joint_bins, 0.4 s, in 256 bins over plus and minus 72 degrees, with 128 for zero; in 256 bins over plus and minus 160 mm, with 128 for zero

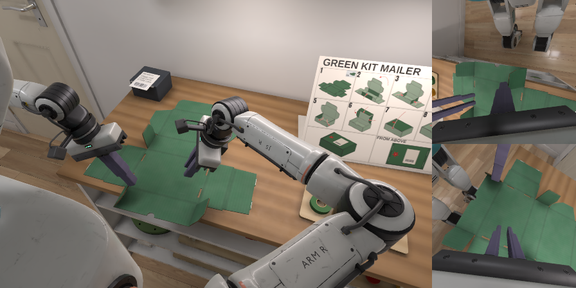R joints 87 44 -90 106 -79 67 -52, 442 -80 58, -2 42 -91, 94 32 13, 17. L joints 98 43 -98 126 -84 62 -82, 350 47 76, 1 -38 -93, -28 89 -37, 0. Torso joints 289. Base. Camera 57 -288 647, 63 21 -75, 31 -95 0

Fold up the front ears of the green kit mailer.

124 149 136 132 133 137 50 0 124 117 128 98 135 127 173 147 128 128 128 128
